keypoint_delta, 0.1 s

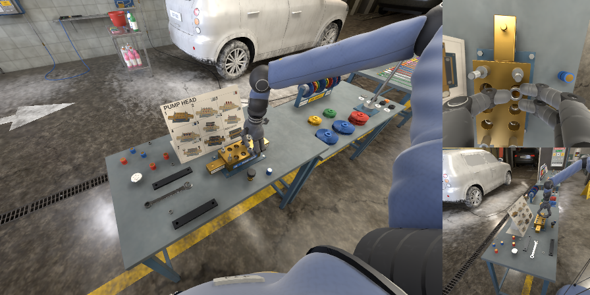R 142 621 579, 0 100 0, 52 0 -86, 13, tips 0 -21 159, 15 15 160, -15 15 160. Base. Head -15 46. Camera 696, 0 72 69, 100 0 0

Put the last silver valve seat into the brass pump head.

R500500500508499489494499511t500511494i500492496m500492496 B500500500
